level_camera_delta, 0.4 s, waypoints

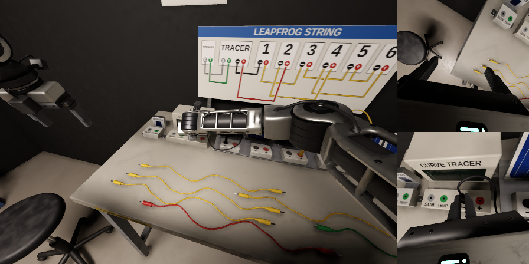R -20 373 496, 0 70 71, 100 0 0, 11. L -390 222 343, 0 97 26, 100 0 0, 110. Base. Head 0 37. Camera 441, 0 60 80, 100 0 0

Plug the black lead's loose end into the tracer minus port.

R501521500493500500490 B500500500
